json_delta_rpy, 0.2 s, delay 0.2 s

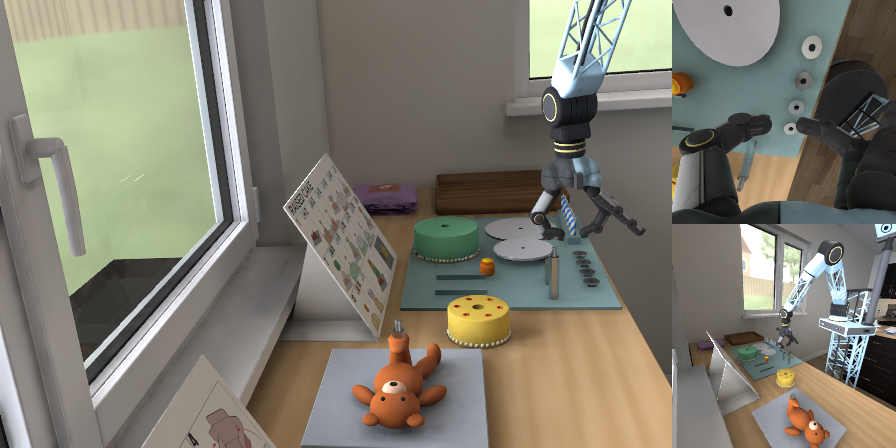R 559 15 871, -4 -2 -100, -88 -47 4, 29, tips 0 -27 158, 30 125 157, 0 25 160, -30 125 157. Camera 235 1447 1398, 51 -81 -31, -86 -51 -9

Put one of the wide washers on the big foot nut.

{"arm": {"position": {"x": -2.4, "y": -9.4, "z": -16.2}}}
